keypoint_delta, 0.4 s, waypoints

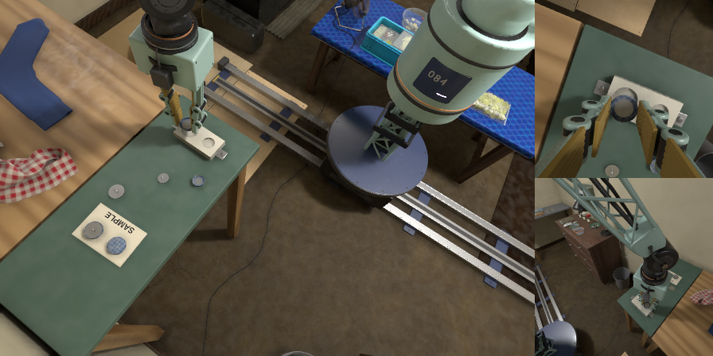R -118 639 444, -1 100 -1, 94 1 -34, 37. Camera 712, 10 90 42, 99 -11 0

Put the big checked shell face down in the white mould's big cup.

R501505503505500495499500505
